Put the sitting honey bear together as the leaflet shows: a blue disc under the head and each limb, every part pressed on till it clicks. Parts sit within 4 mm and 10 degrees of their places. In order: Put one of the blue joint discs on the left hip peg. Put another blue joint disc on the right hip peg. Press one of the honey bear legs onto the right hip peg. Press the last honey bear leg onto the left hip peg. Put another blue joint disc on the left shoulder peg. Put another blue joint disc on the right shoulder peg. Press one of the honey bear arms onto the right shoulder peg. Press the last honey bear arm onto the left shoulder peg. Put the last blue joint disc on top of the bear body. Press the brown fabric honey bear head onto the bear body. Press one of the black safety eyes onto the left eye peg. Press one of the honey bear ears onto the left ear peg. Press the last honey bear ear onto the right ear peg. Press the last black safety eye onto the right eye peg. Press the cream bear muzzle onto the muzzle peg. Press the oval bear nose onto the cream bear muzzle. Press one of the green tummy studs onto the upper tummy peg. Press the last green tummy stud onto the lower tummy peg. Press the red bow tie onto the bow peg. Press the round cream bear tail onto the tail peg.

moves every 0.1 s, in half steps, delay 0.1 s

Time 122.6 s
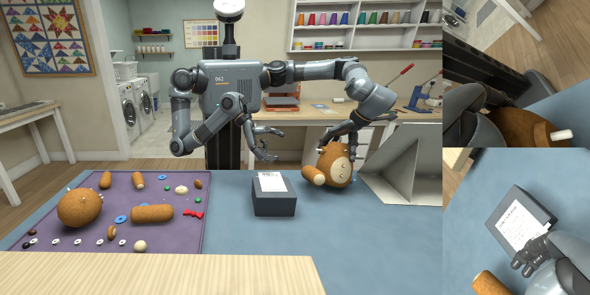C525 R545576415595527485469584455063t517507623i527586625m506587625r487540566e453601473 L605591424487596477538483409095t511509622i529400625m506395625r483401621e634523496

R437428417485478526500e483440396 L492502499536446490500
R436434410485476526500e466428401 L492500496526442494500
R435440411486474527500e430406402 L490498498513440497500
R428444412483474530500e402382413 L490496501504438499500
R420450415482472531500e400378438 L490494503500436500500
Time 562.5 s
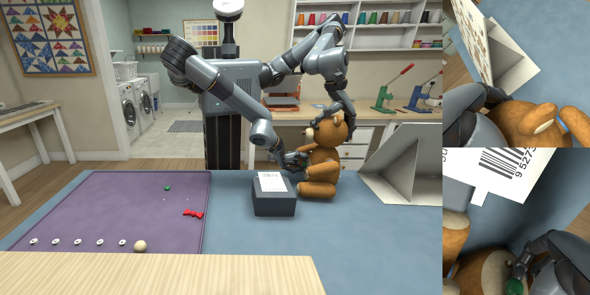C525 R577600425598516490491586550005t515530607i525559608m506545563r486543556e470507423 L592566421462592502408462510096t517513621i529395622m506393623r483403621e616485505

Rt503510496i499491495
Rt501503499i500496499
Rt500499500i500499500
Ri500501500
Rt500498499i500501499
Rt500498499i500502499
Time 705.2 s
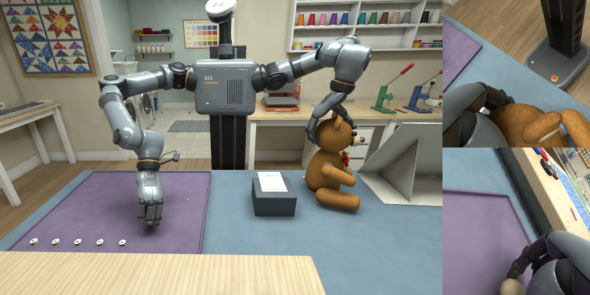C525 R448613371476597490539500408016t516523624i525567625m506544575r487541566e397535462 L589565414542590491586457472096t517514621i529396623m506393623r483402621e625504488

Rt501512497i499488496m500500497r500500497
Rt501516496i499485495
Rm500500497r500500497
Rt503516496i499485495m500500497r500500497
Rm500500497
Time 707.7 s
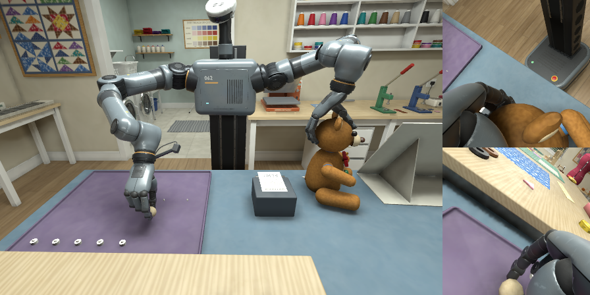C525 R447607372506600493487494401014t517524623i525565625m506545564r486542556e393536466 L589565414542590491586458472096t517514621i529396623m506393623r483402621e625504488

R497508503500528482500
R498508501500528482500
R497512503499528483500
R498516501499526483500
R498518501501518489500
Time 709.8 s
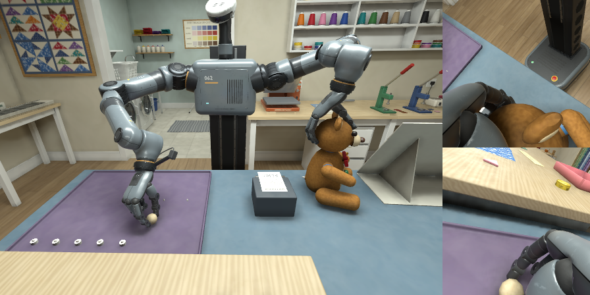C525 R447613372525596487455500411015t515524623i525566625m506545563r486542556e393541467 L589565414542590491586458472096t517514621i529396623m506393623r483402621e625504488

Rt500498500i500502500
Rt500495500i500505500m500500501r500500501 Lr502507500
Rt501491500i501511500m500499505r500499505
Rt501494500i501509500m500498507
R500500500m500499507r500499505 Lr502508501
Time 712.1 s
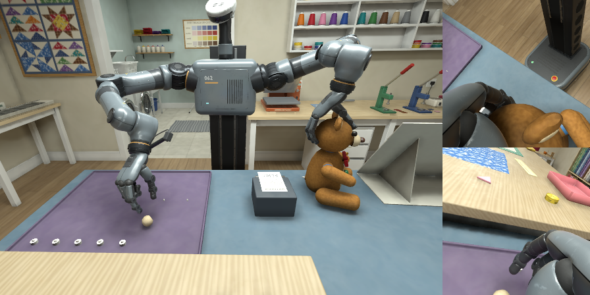C525 R445599373524596487455500411030t516515623i526578625m506544575r487540567e390535470 L589565414542590491586457472096t517514621i529396623m506393623r483402621e625504488

Lr502508501
Lr502508501
R503494500500492506500
R503488500499480514500 Lr502508500
R506486500498468523500 Lt500452501r502508500
R508488501496458529500 Lr502508501
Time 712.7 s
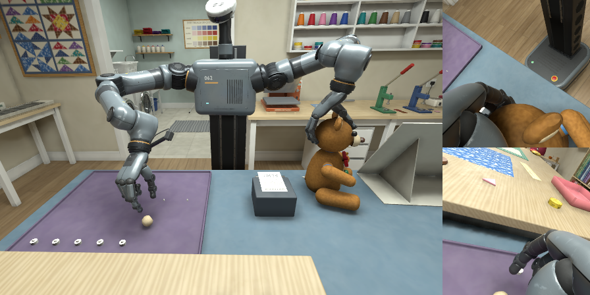C525 R445598373521597489462497408030t516515623i526578625m506544575r487540567e390534470 L589565414542590491586457472096t517514621i529396623m506393623r483402621e625504488

R510492499496452532500 Lr502508501
R510498499496450532500
R510502499496448532500 Lt501452501r502508501
R508506501496448532500 Lr502508501
R511506501496450532500 Lr502508501
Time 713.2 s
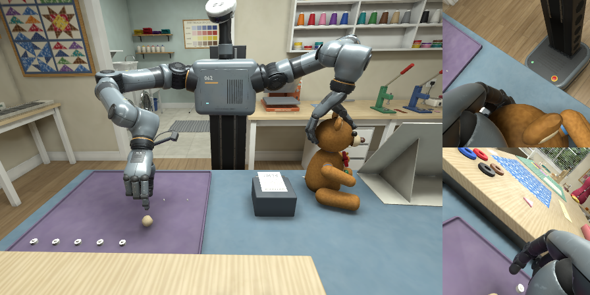C525 R447597373495599489508489401030t516515623i526578625m506544575r487540567e391531469 L589565414542590491586457472096t516514621i529396623m506393623r483402621e625504488

R510508502496450532500 Lr502507500
R510512502496450532500 Lt502452501r502507500
R510516502495452531500e510480487
R510518502497462524500e522442476 Lr502508501
R506518500497472518500e532414473
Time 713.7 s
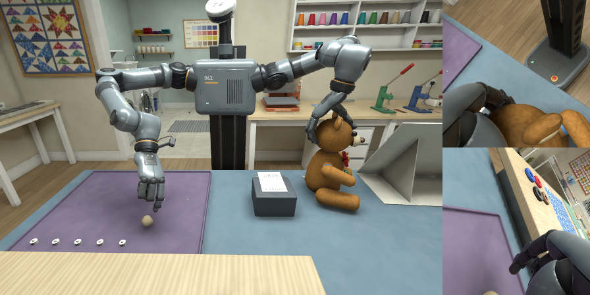C525 R449600373473594477556496417030t516515623i526578625m506544575r487540567e392528467 L589565414542590491586457472096t516514621i529396623m506393623r483402621e625504488

R497510500498486510500e526440481
R496502501500496503500e510476494
hold
hold
hold
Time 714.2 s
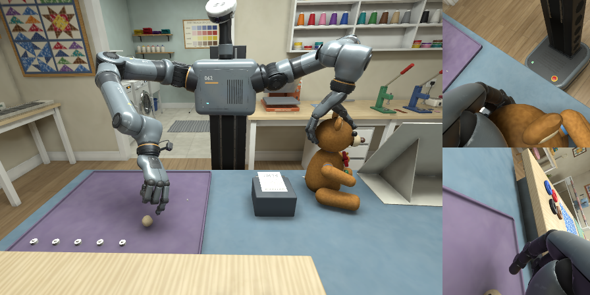C525 R449602373469591472566500425030t516515623i526578625m506544575r487540567e397516463 L590565414542590491586458472096t516514621i529396623m506393623r483402621e625504488

hold
R495518491
R489538483501500502500e516510481
R486546483e520508478
R487538482e515506484
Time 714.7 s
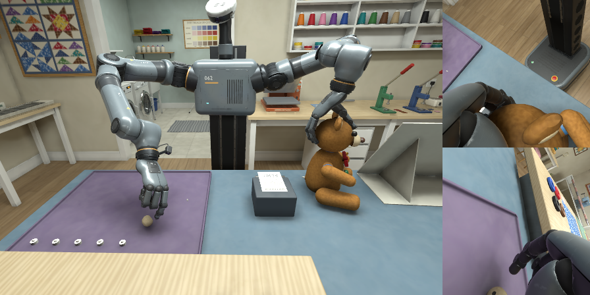C525 R448606371468591473566501425030t516515623i526578625m506544575r487540567e399517461 L589565414542590491586457472096t516514621i529396623m506393623r483402621e625504488

R489530491e511508488
R493518495e506502495
R496510498
hold
hold
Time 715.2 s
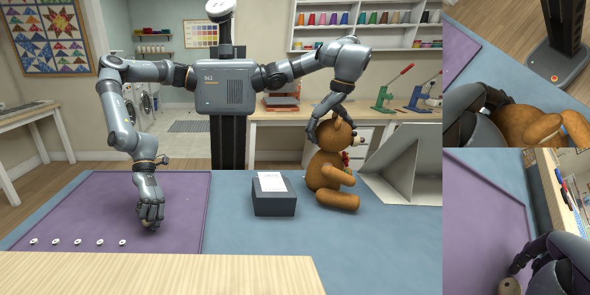C525 R445613369468591472566500425030t516515623i526578625m506544575r487540567e401518457 L589565414542590491586457472096t517514621i529396623m506393623r483402621e625504488

R500500500
Rt501503500i500497500
Rt501505500i500495500
Ri499494500
Rt500504500i499494500
Rt500504500i500494500 Lt503452501r502507500
Ri500494500
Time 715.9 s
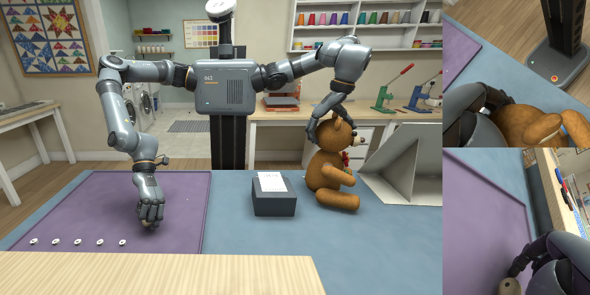C525 R445613369468591472566501425022t517519623i526572625m506544575r487540567e401518457 L589565414542590491586458472096t517514621i529397623m506393623r483402621e625504488

Rt500504500i500494500
Rt500504500i500494500 Lr502508501
Rt499500500i500498499
Rt500505499i499493498m500500499r500500499
Rt501512498i499488496m500500497r500500497
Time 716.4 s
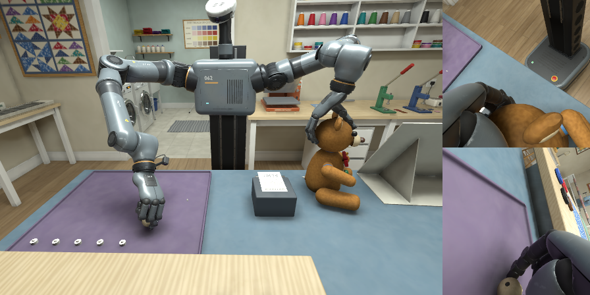C525 R445613369468591472566501425016t517522624i525565626m506544575r487540567e402518457 L589565414542590491586458472096t518514621i529396623m506393623r483403621e625504488

Rt502516496i499485495
Rt503516496m500500497r500500497
Rt503517496i499485495m500500497r500500497
Rm500500497r500500497
Rm500500497r500500497
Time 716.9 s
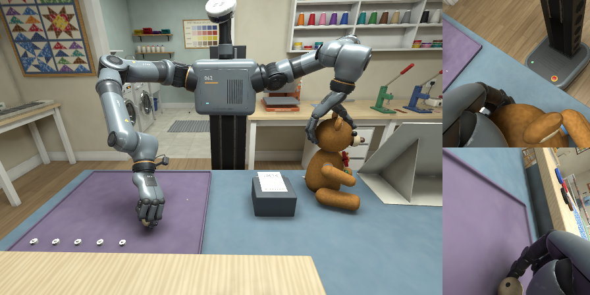C525 R445613369468591472566501425013t515524623i525563625m506544571r487540563e401518457 L589565414542590491586458472096t518514621i529396623m506393623r483403621e625504488

Rm500500497r500500497
Lt500452501r502507500
Rt505516496m500500497r500501498
hold
Lr502508501
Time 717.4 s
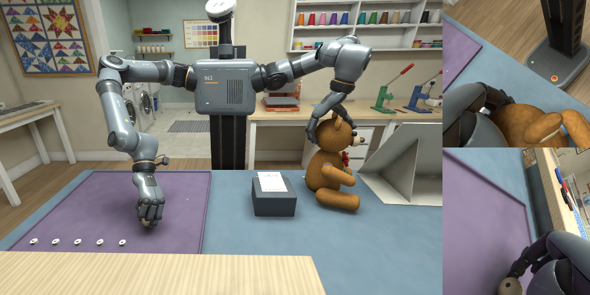C525 R445613369468591472566501425013t515524623i525563625m506544566r487541559e401518457 L589565414542590491586457472096t518514621i529396623m506393623r483402621e625504488

Rm500501498r500501499 Lr502508501
hold
Lr502508500
Lr502508500
R500496500 Lr502508501
R500480503500504503500 Lr502508501
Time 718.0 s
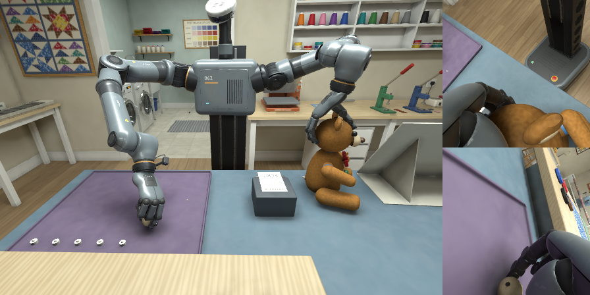C525 R445613369468591472566501425014t516524623i525564625m506545563r487542557e402518457 L589565414542590491586458472096t517514621i529397623m506393623r483403621e625504488

R500466506497510505500
R502470506496520511500 Lr502508500
R504480505496528517500 Lr502508500
R505490503494530518500 Lr502508501
R506494500493530519500 Lr502508501
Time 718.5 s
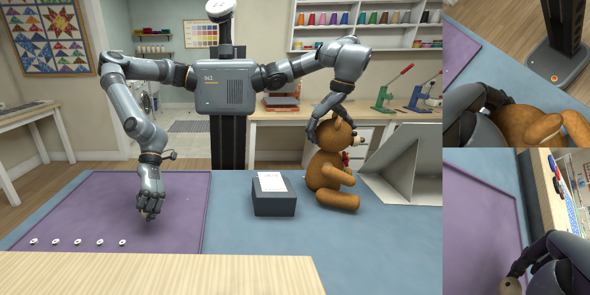C525 R445607370455586476553504415014t516524623i525564625m506545563r487542557e403515457 L589565414542590491586457472096t517514621i529397623m506393623r483403621e625504488

R504498502494530521500
R505498503496530520500 Lr502508500
R505500503494530518500 Lr502508501
R505502503493530519500 Lr502508501
R503504503494530521500 Lr502508501
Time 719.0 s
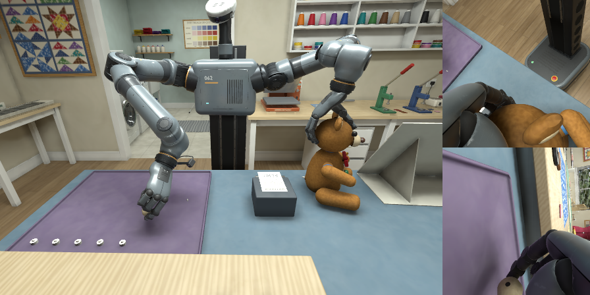C525 R445606371436576487526506404014t516524623i525564625m506545563r487542557e412516450 L589565414542590491586458472096t517514621i529397623m506393623r483402621e625504488

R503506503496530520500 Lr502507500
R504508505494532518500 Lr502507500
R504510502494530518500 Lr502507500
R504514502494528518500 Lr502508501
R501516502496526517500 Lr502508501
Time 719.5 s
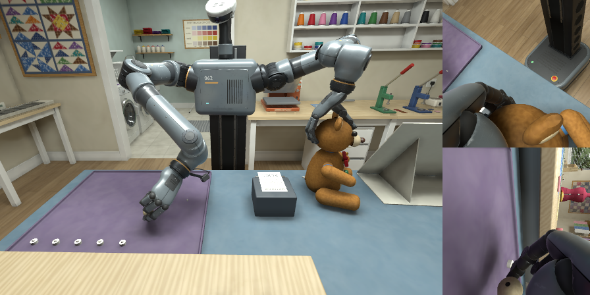C525 R446608372422563504497503400014t516524623i525564625m506545563r487542557e427522442 L589565414542590491586457472096t517514621i529397623m506393623r483402621e625504488

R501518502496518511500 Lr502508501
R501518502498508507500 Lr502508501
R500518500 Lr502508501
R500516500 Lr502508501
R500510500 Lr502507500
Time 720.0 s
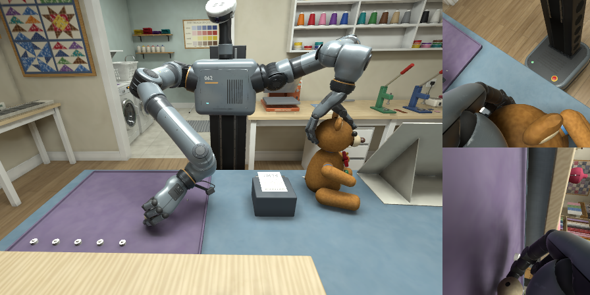C525 R446612373419557512485500401014t516524623i525564625m506545563r487542557e436529439 L589565414542590491586458472096t517514621i529397623m506393623r483402621e625504488

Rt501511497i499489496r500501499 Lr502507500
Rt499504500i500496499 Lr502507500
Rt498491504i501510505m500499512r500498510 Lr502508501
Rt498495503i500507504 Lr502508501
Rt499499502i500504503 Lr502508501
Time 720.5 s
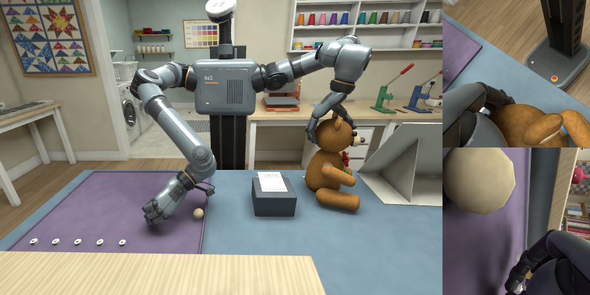C525 R446613373419557512485500401000t518534622i524555623m506544569r487541562e436529439 L589565414542590491586458472096t517514621i529397623m506393623r483402621e625504488

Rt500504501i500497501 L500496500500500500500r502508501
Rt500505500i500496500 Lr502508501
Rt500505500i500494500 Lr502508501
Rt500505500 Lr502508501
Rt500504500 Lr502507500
